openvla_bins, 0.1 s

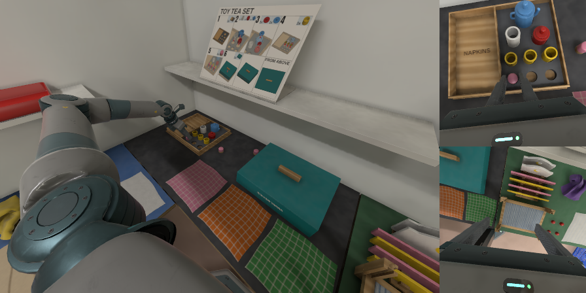R 474 176 157, 0 74 67, 79 41 -46, 128. L -206 -67 936, 28 45 85, 75 44 -49, 35. Base. Head 38 42. Camera 1384, 0 -74 -67

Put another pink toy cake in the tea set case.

128 128 128 128 128 128 255 129 125 121 128 129 129 70 128 128 128 128 128
